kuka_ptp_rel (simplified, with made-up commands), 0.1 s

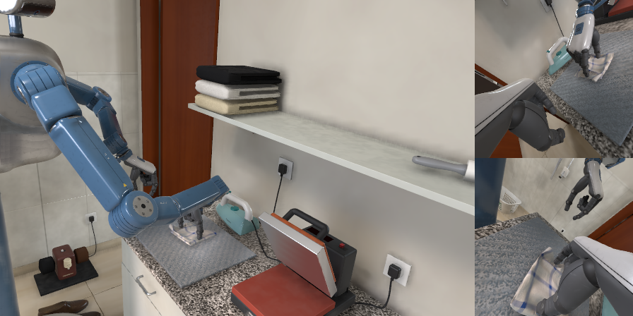R joints 20 41 -33 88 83 -78 -83, 593 -289 36, 0 2 -100, -16 99 2, 70, tips 21 4 178, 21 128 180, 9 61 98, -14 57 88, -30 57 79. L joints 66 30 -111 124 -164 75 -88, 504 -12 125, -1 1 -100, -94 33 1, 24, tips 21 -35 177, 21 -98 178, 9 -62 105, -14 -57 93, -30 -56 84. Torso joints 653. Camera -137 -1450 862, 61 72 -33, 78 -62 7

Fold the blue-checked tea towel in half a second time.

R: GRIP(71.1)
R: SET_thumb({thumb_x -0.1, thumb_y -0.9, thumb_z -0.9})
R: SET_index({index_x 0.0, index_y 1.4, index_z -0.7})
R: SET_middle({middle_x 0.0, middle_y 0.4, middle_z -2.0})
R: SET_ring({ring_x 0.0, ring_y 1.0, ring_z -1.4})
R: SET_little({little_x -0.9, little_y 0.3, little_z -1.3})
L: GRIP(23.3)
